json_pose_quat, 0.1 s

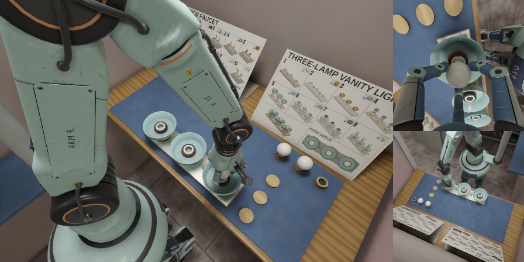R 270 -139 139, -1 0 -100, -70 71 1, 42, tips 0 -28 146, 25 15 145, -25 15 146. Base. Camera 41 -279 743, 39 42 -82, 69 -72 -4
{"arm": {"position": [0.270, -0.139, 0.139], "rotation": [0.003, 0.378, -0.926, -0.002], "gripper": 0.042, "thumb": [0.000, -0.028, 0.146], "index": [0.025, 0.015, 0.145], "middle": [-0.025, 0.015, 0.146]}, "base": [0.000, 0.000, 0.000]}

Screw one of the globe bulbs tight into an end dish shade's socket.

{"arm": {"position": [0.270, -0.139, 0.137], "rotation": [0.003, 0.331, -0.944, -0.003], "gripper": 0.027, "thumb": [0.000, -0.017, 0.142], "index": [0.011, 0.007, 0.140], "middle": [-0.010, 0.006, 0.140]}}
